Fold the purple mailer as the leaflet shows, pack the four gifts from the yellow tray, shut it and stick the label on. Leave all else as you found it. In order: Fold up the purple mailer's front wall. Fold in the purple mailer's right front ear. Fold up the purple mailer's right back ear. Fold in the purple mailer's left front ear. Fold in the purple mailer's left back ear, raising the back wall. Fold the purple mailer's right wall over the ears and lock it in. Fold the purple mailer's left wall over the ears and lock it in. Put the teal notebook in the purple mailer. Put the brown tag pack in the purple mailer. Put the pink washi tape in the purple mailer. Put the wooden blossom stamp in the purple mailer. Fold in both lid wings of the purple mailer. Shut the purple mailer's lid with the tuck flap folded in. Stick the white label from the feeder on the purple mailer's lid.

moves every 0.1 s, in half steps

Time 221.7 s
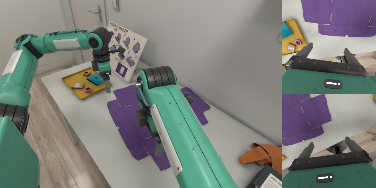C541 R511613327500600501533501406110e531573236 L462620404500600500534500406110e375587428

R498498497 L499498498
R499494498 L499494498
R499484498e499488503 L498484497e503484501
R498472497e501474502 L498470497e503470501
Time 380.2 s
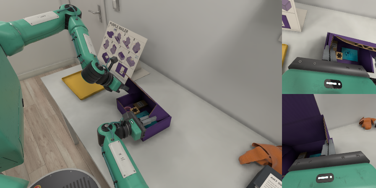C541 R519637369585510552552504414002e511617257 L487634413560569541559497419002e413566469

L498498499500502500540
L498498499500502500540
L498498499497500500534
hold
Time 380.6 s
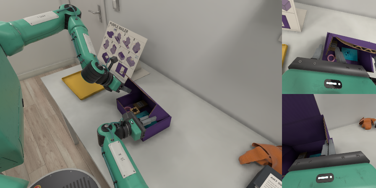C541 R519637369585510552552503414002e511617257 L487634413560569540558497419044e412566469

L497496497500500500500
L488484493502502501500
L476466485502504501500
L460448476503506503500
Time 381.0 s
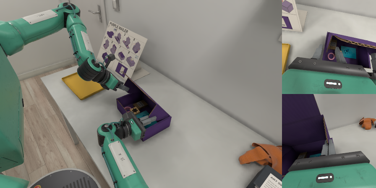C541 R519637369585510552552503414002e511617257 L483628411560569540557498418044e411564469

L446436471506510505500e492456504
L455430475508520512500e484440500
L473430482510528522500e476432503
L494434492511536533500e469430505
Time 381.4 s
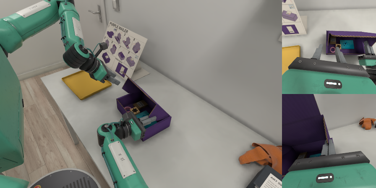C541 R519637369585510552552503414002e511617257 L475614406557575534541510409044e408552470

L508436499510542537500e466426500
L514438502511544540500e474438497
L514436502511546540500e484446491
L517444499510546537500
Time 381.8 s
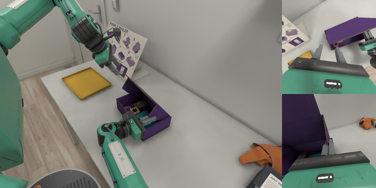C541 R519637369585510552552503414002e511617257 L478600407542587523503525403044e402538469

L519452496510548535500
L526464491510550532500
L532476487507552529500
L540486481507554526500
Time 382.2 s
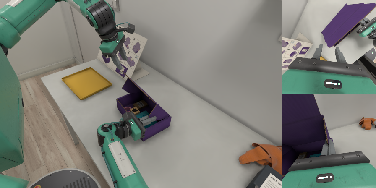C541 R519637369585510552552503414002e511617257 L485593405528595515460526412044e406533466

L546494476503556524500
L552498473503556524500e557502470
L553502471503554521500
L553516471503544518500
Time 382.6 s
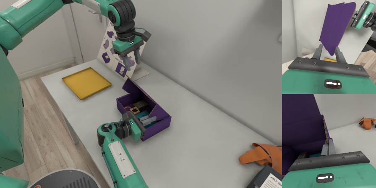C541 R519637369585510552552503415002e511617257 L496593399515598508425517437044e418533459

L552532476502532513500
L540544484500518506500
L522552490
L498552487e514522496
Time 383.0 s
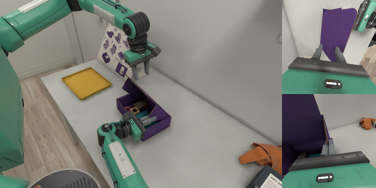C541 R519637369585510552552503415002e511617257 L504604395511599507417513446044e428539454

L476550482501500498500e503514503
L470552483500500500500
L478560486499500502500
L493568496496500507500
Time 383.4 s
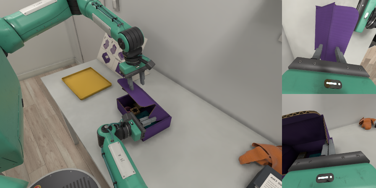C541 R519638369585509552552503414002e511617257 L499615392510599507417512446044e429543454

L505566507494500510500
L517552514499500502500
L523538517506500490500
L514520512506500490500e507504495
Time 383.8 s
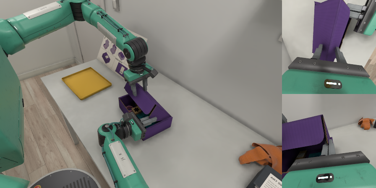C541 R519638369586510550550502414002e511617258 L503624394511599507417513446045e432550454

L503512505
L500508503501498498497
L500506503501498498509
L499504502500500500500
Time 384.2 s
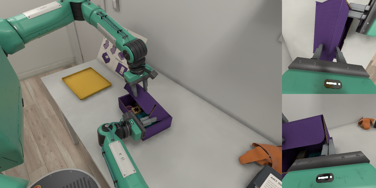C541 R519638369586511551551502414002e511617258 L503625395512599508417514446044e432549454

hold
hold
hold
R496500499502498504528
hold
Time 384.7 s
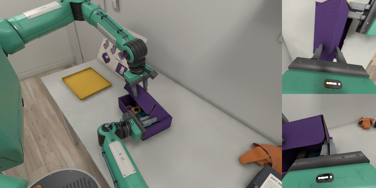C541 R519638369585511551551502414017e511617258 L503625395512599507417514446044e432550454

hold
hold
R494496495
R485494487
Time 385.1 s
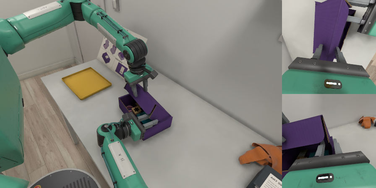C541 R518638368585512551551503414030e511617257 L504625395512599507417514446044e432550454

R474490472498500499500 L497506497504500495500
R464486459497498497500e499496473 L495514496509502486500
R470484451488494493500e507480464 L491518495511504481500
R493482452472488484500e514458452 L488518495511504481500
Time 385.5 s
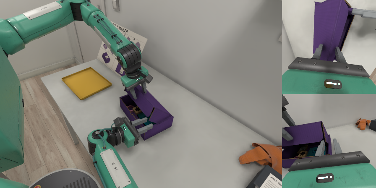C541 R512635359584512553554495416030e511616251 L503628394522597513418526449044e431550454

R513482456460484476500e519438443 L488518495513502482500
R526484457454480474500e516426438 L490518494511500483500
R529484459452480473500e513424438 L488518493510500482500
R525486464458480475500e507430445 L488518493510500482500
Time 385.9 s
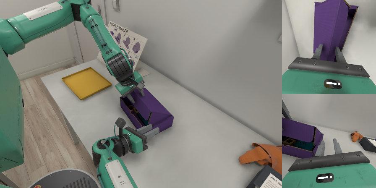C541 R518632350578516560560456433030e514601237 L501632393535591522422541452044e432550454

R518490476470486483500 L490514497507500488500
R507496488486494491500
hold
hold
hold
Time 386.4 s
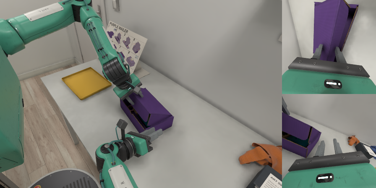C541 R520631348576517562560447441030e514594232 L500633392539589524424545453044e433551453

hold
R508496499484494494500 L497518500511500483500
R523494498469486487500 L496538499520502467500
R529492496460482482500 L494544495521502463500e529538478
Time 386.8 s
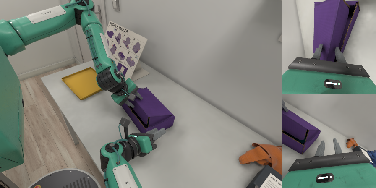C541 R523631347573522564560434454030e515590230 L500639392552579532432561459044e435554452

R531492495456478481500e507434482 L495540496520500467500
R534492494454478480500e507430485 L497530497
R534492494454478480500 L497520500497500503500
R528494498459482484500 L496520502490500518500
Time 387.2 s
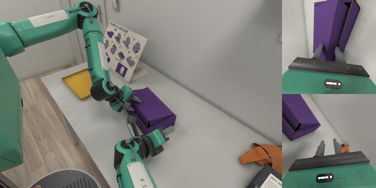C541 R531629346567534566553416490030e516576227 L499642391559573536438569462043e439558449

R500500503500500500500 L500500503500500500500
hold
hold
hold
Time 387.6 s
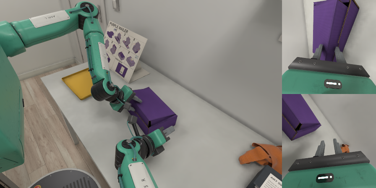C541 R531629346568532566554417486030e515577226 L500642392560571536439570463044e439559449

hold
R497498500498500499500 L497498500497500503500
R506498500488496495500e505482504 L496498499490500515500
R514496496476490491500 L493496499484500528500
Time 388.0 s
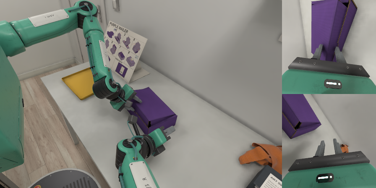C541 R532629346567535566552415492030e516575226 L499642392554578533434563460044e438558450

R521494497469486487500 L493496499478500539500
R524494494465484486500e505450507 L493494499474502543500
R522494495466486487500e507448511 L493496496471502544500e487492510
R518494497472488490500e507462514 L493498496472500542500e492498506
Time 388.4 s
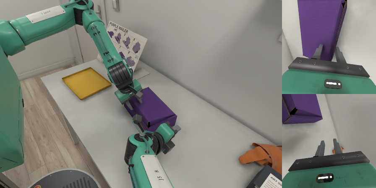C541 R537628345564544563542412519030e516565227 L498642391525596515418530451044e434554453

R510496498485494493500e502478507 L494502498476500538500e500516503
L494508498479500534500
R497500500500500500500 L493518496484500526500
L494524498490500518500
